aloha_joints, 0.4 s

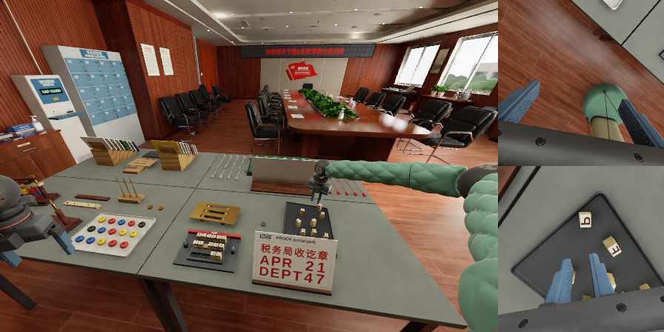R joints 88 67 -107 87 -90 70 77, 772 -604 97, -1 0 -100, -84 -54 0, 24. L joints 104 78 -105 125 -88 87 -134, 593 430 293, 0 0 -100, 0 -100 0, 110. Torso joints 750. Camera 149 -26 736, 84 -25 -48, -28 -96 0
[1.814, 1.370, -1.826, 2.182, -1.544, 1.522, -2.336, 1.00, 1.530, 1.176, -1.875, 1.519, -1.566, 1.226, 1.339, 0.22, 0.750]

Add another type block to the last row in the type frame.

[1.815, 1.370, -1.826, 2.182, -1.544, 1.522, -2.336, 1.00, 1.491, 1.168, -1.862, 1.408, -1.543, 1.204, 1.412, 0.22, 0.750]
